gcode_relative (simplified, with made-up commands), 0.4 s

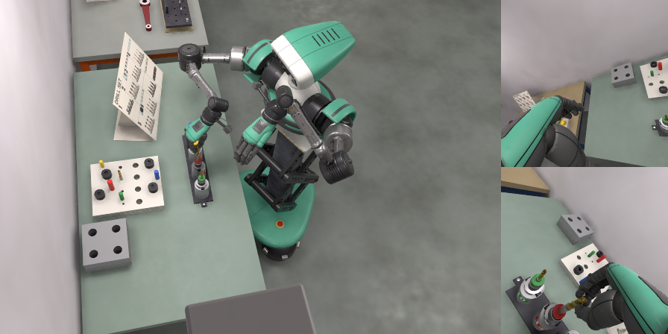R 448 -122 230, 0 0 -100, 99 -16 0, 5, tips 15 36 124, 24 58 126, 6 52 125, -10 42 59, -22 40 53. L 438 153 539, 0 0 -100, -100 0 0, 96, tips 15 12 123, 21 -106 124, 4 -106 125, -13 -107 122, -28 -104 102. Base. Camera 1097 729 1834, -40 -34 -85, -74 67 8

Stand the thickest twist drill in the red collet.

T1 G91 G1 X-2.1 Y0.0 Z-11.8 A0.0 B0.0 C0.0 S0.0
